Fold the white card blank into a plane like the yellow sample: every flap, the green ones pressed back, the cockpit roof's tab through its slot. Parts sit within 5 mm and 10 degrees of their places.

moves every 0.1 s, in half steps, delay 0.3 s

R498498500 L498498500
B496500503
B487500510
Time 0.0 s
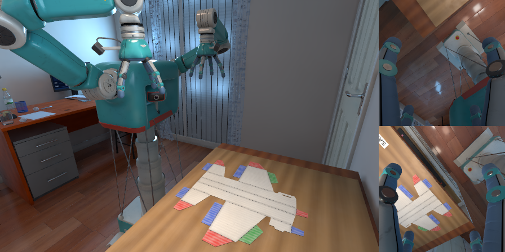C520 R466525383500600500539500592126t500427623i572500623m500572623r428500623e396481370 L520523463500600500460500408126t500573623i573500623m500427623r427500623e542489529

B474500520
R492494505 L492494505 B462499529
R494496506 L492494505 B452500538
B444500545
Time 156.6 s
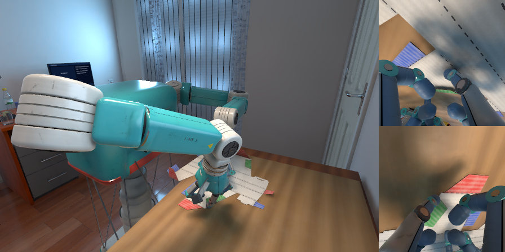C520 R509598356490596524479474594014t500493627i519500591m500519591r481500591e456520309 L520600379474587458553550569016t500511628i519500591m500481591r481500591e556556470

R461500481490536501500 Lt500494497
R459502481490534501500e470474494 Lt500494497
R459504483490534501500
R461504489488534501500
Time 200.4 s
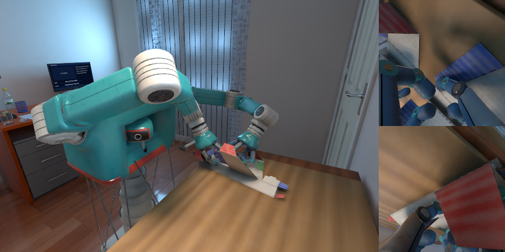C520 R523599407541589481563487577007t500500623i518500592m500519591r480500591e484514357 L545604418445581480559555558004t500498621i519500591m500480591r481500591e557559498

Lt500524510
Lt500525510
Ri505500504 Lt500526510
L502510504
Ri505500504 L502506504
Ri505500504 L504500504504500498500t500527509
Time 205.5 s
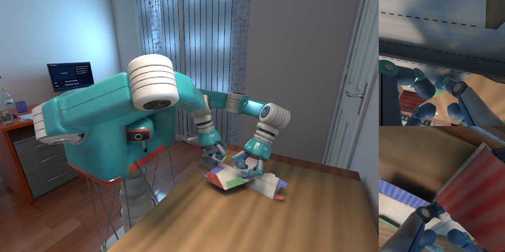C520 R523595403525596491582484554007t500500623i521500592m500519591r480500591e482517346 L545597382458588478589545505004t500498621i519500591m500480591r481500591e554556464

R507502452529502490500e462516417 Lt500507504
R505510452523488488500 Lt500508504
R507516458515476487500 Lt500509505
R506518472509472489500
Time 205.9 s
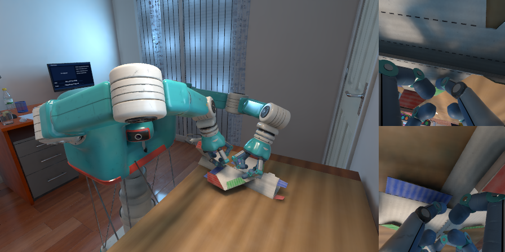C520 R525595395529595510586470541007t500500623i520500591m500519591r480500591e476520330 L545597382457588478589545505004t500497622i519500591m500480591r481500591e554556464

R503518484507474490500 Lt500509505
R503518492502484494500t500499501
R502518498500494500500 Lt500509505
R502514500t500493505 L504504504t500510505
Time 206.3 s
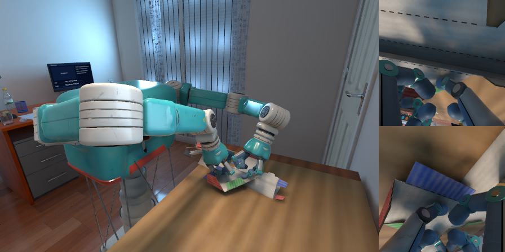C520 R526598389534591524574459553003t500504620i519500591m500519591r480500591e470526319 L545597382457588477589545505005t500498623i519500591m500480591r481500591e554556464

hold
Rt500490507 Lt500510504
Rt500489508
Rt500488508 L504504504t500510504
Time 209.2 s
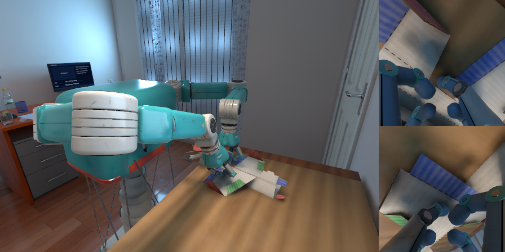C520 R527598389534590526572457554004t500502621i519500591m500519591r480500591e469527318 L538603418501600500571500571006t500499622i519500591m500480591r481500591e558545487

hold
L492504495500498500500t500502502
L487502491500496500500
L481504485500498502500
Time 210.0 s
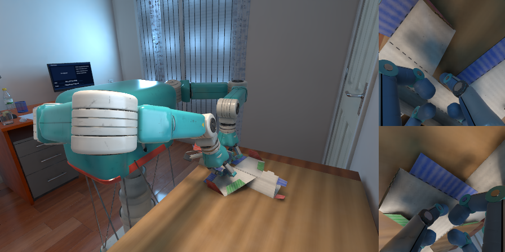C520 R527598389535590526572457554003t500503622i519500591m500519591r480500591e469527318 L536602416501600499569500572015t500509628i519500591m500480591r481500591e558545484

L500508502474502528500t500492496
Rt500470510 L500504500483500519500t500494497
Lt500494496
Lt500494496
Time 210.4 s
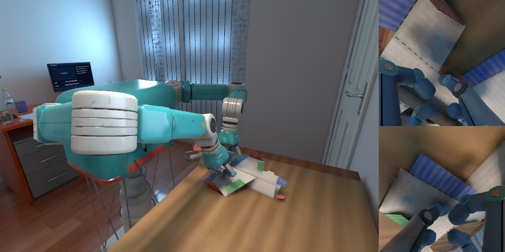C520 R527598389534590526572457554003t500503622i519500591m500519591r480500591e469527318 L535602416485597483567523570009t500502625i519500591m500480591r481500591e558550495

L496502496498502502500
Rt500471510 Lt500493496
Lt500493496
hold
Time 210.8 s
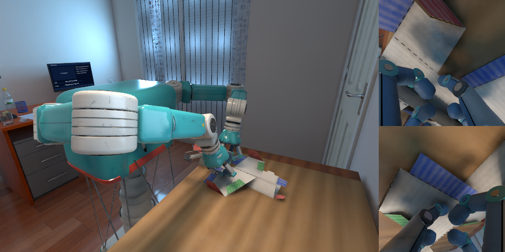C520 R527598389534590526572457554003t500503622i519500591m500519591r480500591e469527318 L535602416482596480566527570008t500502624i519500591m500480591r481500591e558551497

Rt500473509 L496500498491500507500t500492496
Rt500474509 L498500498487500513500
Rt500473509 L498500500483502517500t500492495
Rt500473510 L498498498483502517500t500492495
L496496498485502515500t500492495
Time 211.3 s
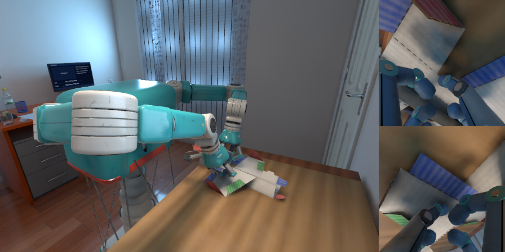C520 R527598389534590526572457554004t500503622i519500591m500519591r480500591e469527318 L535603416479595477565531569008t500501624i519500591m500480591r481500591e557552500

L494494496487500511500
R498520500 L492490493t500491495
L492488493496502504500t500491494
L491488491t500490494
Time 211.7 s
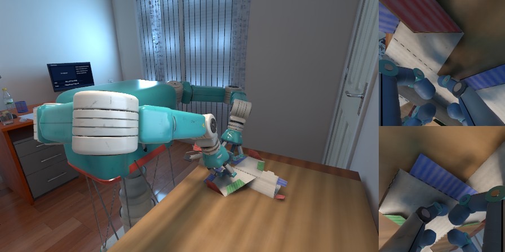C520 R527599389534590526572457555004t500502621i519500591m500519591r480500591e469527318 L536602416470590468562544565008t500501624i519500591m500480591r481500591e556555506

Rt500473510 L491490491t500489493
L491492491
Lt500488493
Rt500475511 Lt500488492
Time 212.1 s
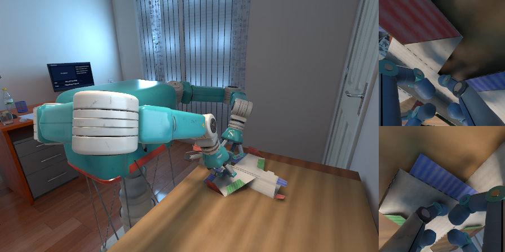C520 R527599389534590526572457555004t500502621i519500591m500519591r480500591e469527318 L535601416469589466561546564009t500503625i519500591m500480591r481500591e556555506

Rt500472511 Lt500487492
Rt500475511 L490496493498502500500
L490494493495506490500t500487492e502490498
L489494491490510477500t500487492e502486500
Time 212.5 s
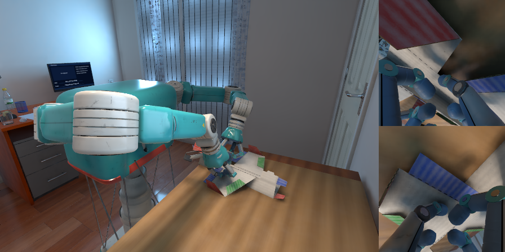C520 R527599389534590526572457555004t500502621i519500591m500519591r480500591e469527318 L535600416469589466562546564009t500502624i519500591m500480591r481500591e556554506

Rt500474511 L487494491486512471500e500488500
Rt500473511 L487494491486514471500t500488492
Rt500473511 L487494491486516471500
L489494489488516473500t500487491
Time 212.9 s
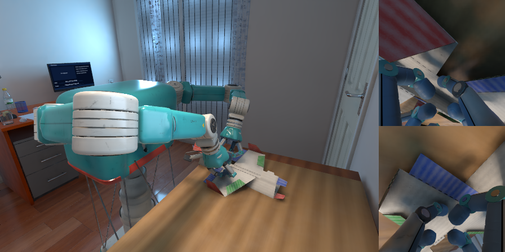C520 R527599389534590526572457554004t500502621i519500591m500519591r480500591e469527318 L535600416478591464569540560007t500501624i519500591m500480591r481500591e556552507

Rt500472510 L487492489486514473500
Rt500472510 L487494489486514475500
L487496487487514481500
Rt500472510 L487496487491512487500
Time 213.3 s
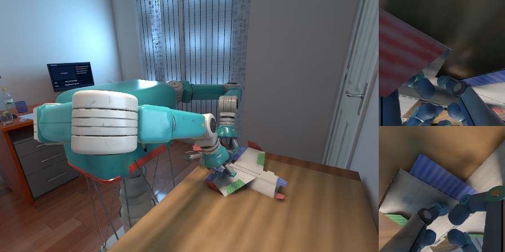C520 R527598389534590526572457554004t500503622i519500591m500519591r480500591e469527318 L535598416494591459582528550006t500500623i519500591m500480591r481500591e556550508

L487496485493510491500
L487496485496510494500
Rt500471509 L487496483498512496500
Rt500473509 L485498483500512498500t500489493
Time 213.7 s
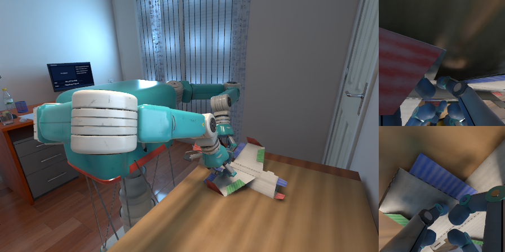C520 R527598389534590526572457554004t500502623i519500591m500519591r480500591e469527318 L534597416504588453589518542006t500500623i519500591m500480591r481500591e556550509

Rt500470509 L485498483500508498500
L483500481
Rt500472510
hold
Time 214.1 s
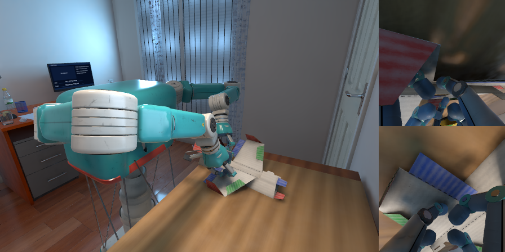C520 R527598389534590526572457555005t500502622i519500591m500519591r480500591e469527318 L534595415506588453591514538006t500499623i519500591m500480591r481500591e556548507

Li501500500
hold
hold
L485506483498502502500
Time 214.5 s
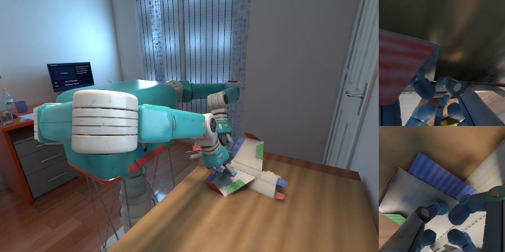C520 R527598389534590526572457554005t500501622i519500591m500519591r480500591e469527318 L533594415507588453592513538006t500500623i519500591m500480591r481500591e557548506

L483502479
L482502477500502500500
L480506477t500490494
L480508477498502504500t500490494
L480512477498498506500
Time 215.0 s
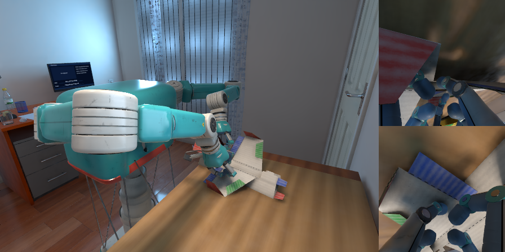C520 R527598389534590526572457555005t500501622i519500591m500519591r480500591e469527318 L533593414509588454591512539006t500499623i520500591m500480591r481500591e557547504

Rt500473509 L478514476497496508500i500500501
L477518478497496510500t500492495
Rt500473510 L489508487498494506500t500494497
Rt500473511 L492500493498494504500t500495497
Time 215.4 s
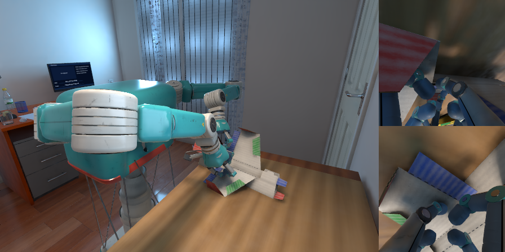C520 R527598389534590526572457554005t500501622i519500591m500519591r480500591e469527318 L530593411509588453590513542002t500496621i520500591m500480591r481500591e558548501

Rt500474511 L494498496498496504500
Rt500475510
Lt500496497
Lt500497498
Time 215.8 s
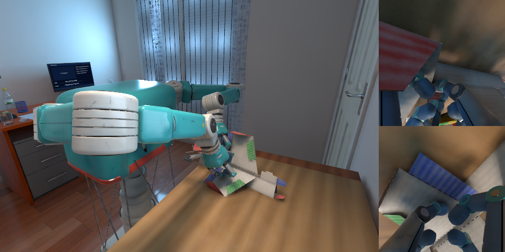C520 R527599389534590526572457554005t500502621i519500591m500519591r480500591e469527318 L529594410508587452587517546001t500495621i519500591m500480591r481500591e558550499

Rt500474511 Lt500498498
hold
Rt500475511 L498500498t500499499
Rt500473511 Lt500501500
Rt500472510 Lr500500499
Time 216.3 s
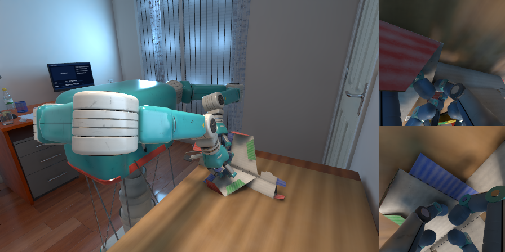C520 R527599389534590526572457554004t500502621i519500591m500519591r480500591e469527318 L529594410508587451587517546002t500496621i519500591m500480591r481500591e558550499

Lt500501501
Lt500501501
Rt500471510 Lt500502501
Rt500471511 L502500500502504498500t500502501i500500499
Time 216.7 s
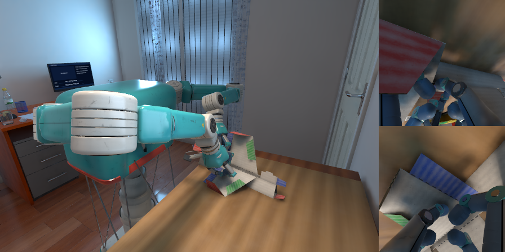C520 R527598389534590526572457554003t500503622i519500591m500519591r480500591e469527318 L528594410508587451587517546004t500497621i519500591m500480591r481500591e558550499

Rt500470511 L506500502502510496500t500502501
L510502507502514496500t500502501
L513504511504514494500t500502501r500500501
Rt500469510 L513506511502510496500
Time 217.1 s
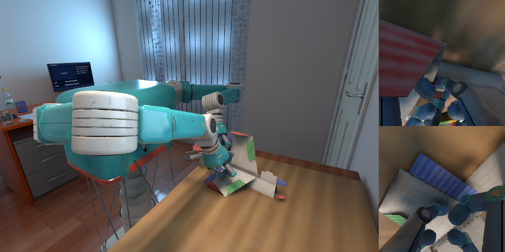C520 R527598389534590526572457554004t500502622i519500591m500519591r480500591e469527318 L528593410508587452588516544005t500499622i519500591m500480591r481500590e558549500

L513506511500506500500t500501501i500500501
L513504511498504504500t500501501
L513502511
L513504511500502498500
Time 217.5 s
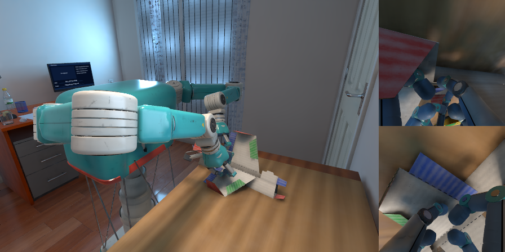C520 R527598389535590526572457554004t500502622i519500591m500519591r480500591e469527318 L531594412507588453592513537007t500500623i519500590m500480591r481500591e557549504

L511506509504502494500t500499500
L509510509505502492500
L508512507503502492500
Rt500470510 L506508506502502494500
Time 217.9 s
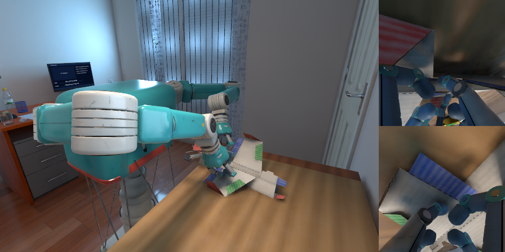C520 R527598389535590526572457554004t500502622i519500591m500519591r480500591e469527318 L533596415506588453593513535008t500501624i519500591m500480591r481500591e556549507

hold
Rt500471510
hold
hold
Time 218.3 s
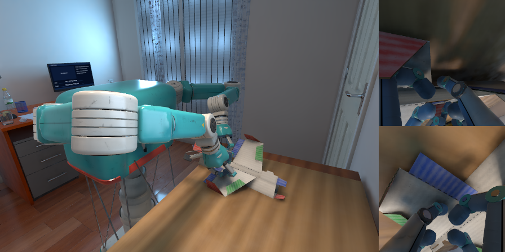C520 R527598389535590526572457554004t500502622i519500591m500519591r480500591e469527318 L535598416509589454594508534006t500500624i519500591m500480591r481500591e556549507

hold
L502500500
Rt500472510
L502500500
L502500498
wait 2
Rt500473509 L500506502500498500500
L500512502
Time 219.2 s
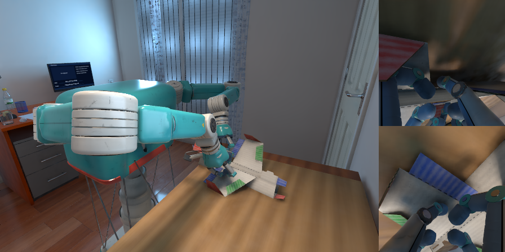C520 R527598389534590526572457554004t500502622i519500591m500519591r480500591e469527318 L535598416509589454594508534006t500500624i519500591m500480591r481500591e556549507

L496510496
Rt500474510 L493502489
Rt500474511 L487494487
L485486485
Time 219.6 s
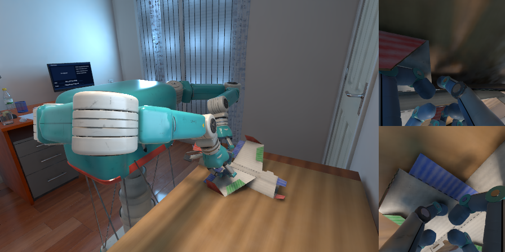C520 R527599389534590526572457554005t500501620i519500591m500519591r480500591e469527318 L535600416510589455593508535006t500500624i519500591m500480591r481500591e556550507

Rt500473511 L485484485
Rt500474511 L487490487t500499499
L489494489
L491496489500498500500t500498498
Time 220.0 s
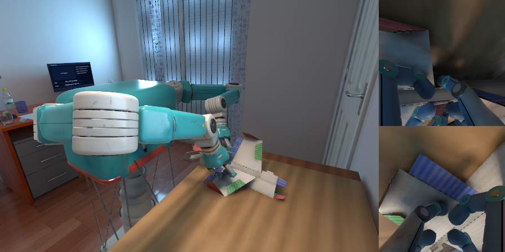C520 R527599389534590526572457554005t500501620i519500591m500519591r480500591e469527318 L532598413510589455593507535008t500501624i519500591m500480591r481500591e557550502

L493498491498486502500
L492500493498474504500t500497498
L494500496498468504500
L496500496498466504500t500497499i501500500
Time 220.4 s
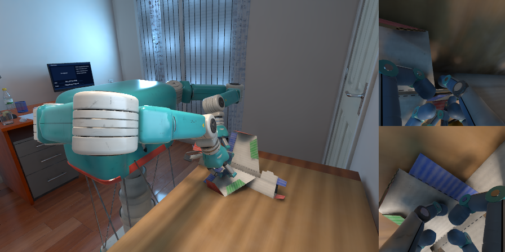C520 R527599389534590526572457554005t500502620i519500591m500519591r480500591e469527318 L530597411511588455592508539008t500501624i519500591m500480591r481500591e558551498

L498504498498466504500
L498506500498468504500t500498499i501500500
L498510500498478502500t500501500r500500499
L498512498
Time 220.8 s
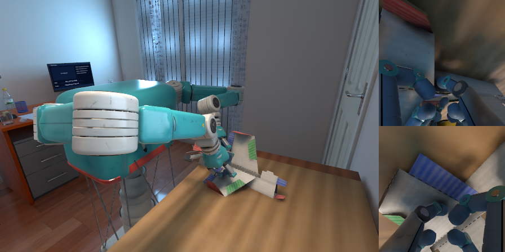C520 R527599389534590526572457554005t500502620i519500591m500519591r480500591e469527318 L529597410519588457580511559005t500499622i519500590m500480591r481500591e558553493

Rt500475511 L500512498t500502501i502500502
Lt500501501i503500504
Li503500505
Li503500506
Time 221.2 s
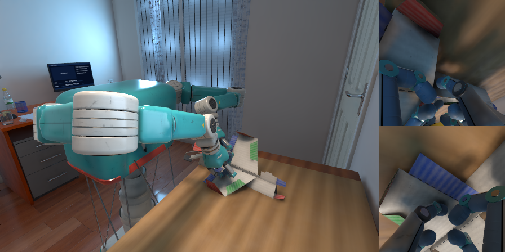C520 R527599389534590526572457554004t500502621i519500591m500519591r480500591e469527318 L529598410522588458574512566006t500500623i517500587m500480591r480500591e558554492

Li504500507
R498520500t500473511 L502510498
R496520498 L502514498i504500507
R494518498 L500514498i505500507r501500500
R494518496t500473510 L500514496i505500506
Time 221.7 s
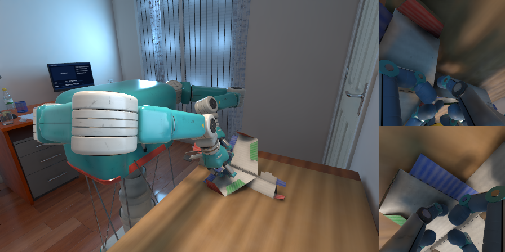C520 R527599389534590526572457554004t500502621i519500591m500519591r480500591e469527318 L529598411522588459574512566007t500500623i517500588m500480591r480500591e558554492

R492518493t500472510 L498514494i505500507
R491516491 L496516494i506500507
R491516491 L496516494
R491516491t500473509 L497514492r500500501
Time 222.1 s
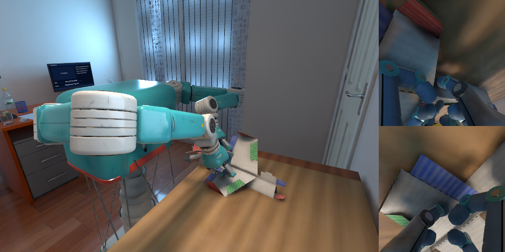C520 R526598389535590526572457554003t500503622i519500591m500519591r480500591e469527317 L529598410522588459574513566007t500500623i517500588m500480591r481500591e558554491

R489514489t500473509 L495514490i507500508
R491514489t500472509 L493514489
R491514491t500473508 L491514487i507500509
R493516491 L489512487
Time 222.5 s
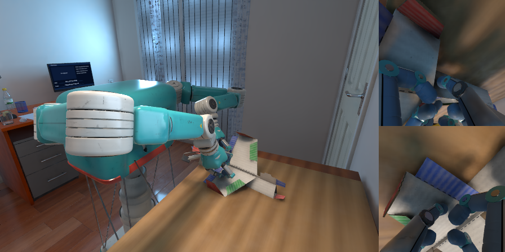C520 R525598387534590526572457555005t500501624i519500591m500519591r480500591e467527316 L528598410522589459574512566007t500500623i517500588m500480591r481500591e558554490

Rt500474507 Li508500509
R498518500 Li508500509
Rt500478506
Rt500479506 L498514494
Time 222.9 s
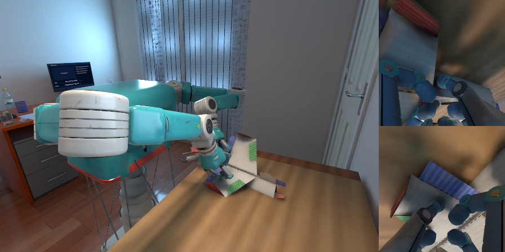C520 R524598386534590526572457554011t500495626i519500591m500519591r480500591e466526315 L527598409522589459575512565007t500500623i518500590m500480591r481500591e558555489

Rt500480506 Li508500508r500500499
Rt500481506
Rt500482506
R498514500t500483505 L496514496498494498500
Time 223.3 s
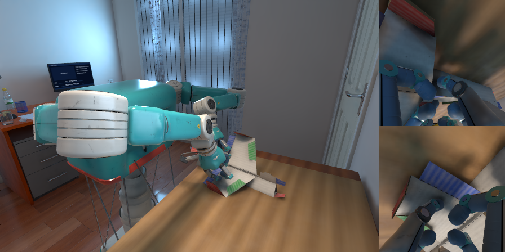C520 R524598386534590526572457555011t500495626i519500591m500519591r480500591e466526315 L527598409522588459574512566007t500500623i518500591m500480591r481500591e558555488

R498508500t500483505 L494514498498488498500
R498502500t500484505 L492514497498488498500
R498498500t500486505 L492514495
R496490498t500489504
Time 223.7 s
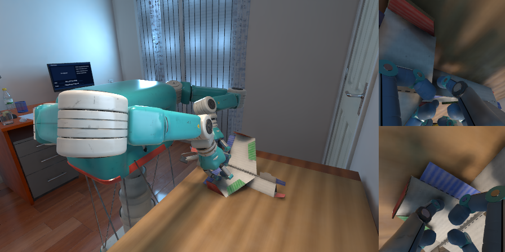C520 R524598386534591526572458555011t500495626i519500591m500519591r480500591e466526315 L527598409522589459573512567007t500500623i518500591m500480591r481500590e558555488

R496482496t500491503 L494514498498496500500r500500501
R502474494 L494514496
R510466495t500504499 L494514496498496498500
R517470493498492496500t500512496 Li509500508
